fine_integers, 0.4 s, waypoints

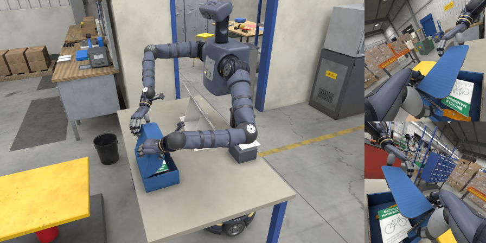R 551 164 1016, 2 38 -92, 73 62 28, 61, tips 14 9 124, 21 85 125, 4 84 125, -12 85 122, -28 87 109. L 541 365 1018, 6 -38 -92, -79 55 -27, 61, tips 14 -8 124, 21 -85 126, 4 -84 125, -12 -85 121, -28 -87 109. Base. Camera 634 1272 1720, -22 -83 -51, -96 28 -5
55099,16400,101643,-11855,-27090,-5517,6076,1411,873,12427,2068,8453,12505,423,8444,12499,-1211,8466,12178,-2787,8677,10931,54129,36486,101806,13267,-26607,5606,6120,1381,-821,12429,2137,-8482,12559,361,-8399,12525,-1243,-8470,12139,-2755,-8718,10879,0,0,0

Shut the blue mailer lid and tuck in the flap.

53512,16359,99907,-11869,-27080,-5522,5988,1598,965,12431,2062,8501,12505,426,8439,12494,-1208,8465,12183,-2772,8647,10935,52629,36389,100050,13280,-26590,5621,5879,1678,-1009,12432,2144,-8497,12551,364,-8402,12521,-1246,-8472,12135,-2763,-8719,10878,-6,7,-1
